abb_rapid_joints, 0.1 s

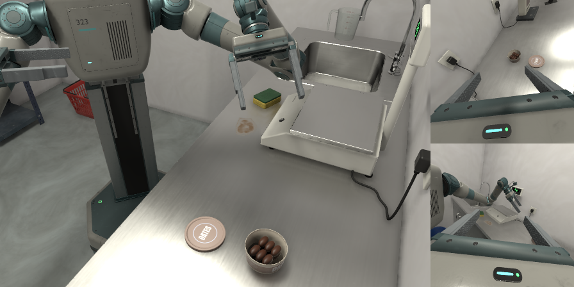R joints 38 30 1 131 -68 75 -20, 443 -102 1253, 1 100 -7, 99 0 10, 128. L joints 51 52 -17 132 -126 101 27, 623 347 1171, 78 -8 -63, -23 -96 -17, 128. Torso joints 723. Camera 1230 5 1571, -75 25 -62, 32 95 0
T_ROB_R: MoveAbsJ [38.4,30.0,0.8,130.9,-67.6,75.2,-20.0], vmax, fine, tool0;
T_ROB_R: g_MoveTo 128.0;
T_ROB_L: MoveAbsJ [51.2,52.2,-16.9,131.6,-125.7,100.6,27.1], vmax, fine, tool0;
T_ROB_L: g_MoveTo 128.0;
Set_torso [723.4];

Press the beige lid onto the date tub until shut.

T_ROB_R: MoveAbsJ [38.3,30.1,0.9,131.0,-67.5,75.2,-20.1], vmax, fine, tool0;
T_ROB_L: MoveAbsJ [59.3,47.1,-31.2,125.9,-127.2,102.2,34.6], vmax, fine, tool0;
